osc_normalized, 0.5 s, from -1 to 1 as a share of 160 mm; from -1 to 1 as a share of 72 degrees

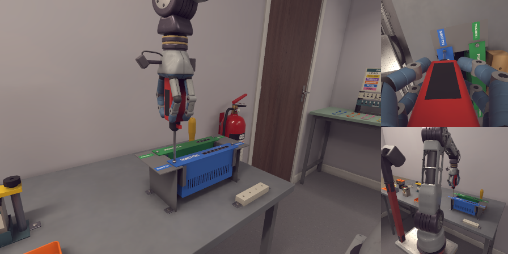R 756 119 267, 0 0 -100, 99 -16 0, 35, tips 19 -26 146, 18 25 146, -18 26 146, -18 -25 146. Base. Camera 336 412 377, 74 -61 -27, -63 -78 3

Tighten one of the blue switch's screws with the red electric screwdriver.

[0.001, 0.001, -0.007, 0.000, 0.000, 0.000, 0.68, 0.000, 0.000, 0.000, 0.000, 0.000, 0.000, 0.000, 0.000, 0.000, 0.000, 0.000, 0.000, 0.000, 0.000, 0.000]
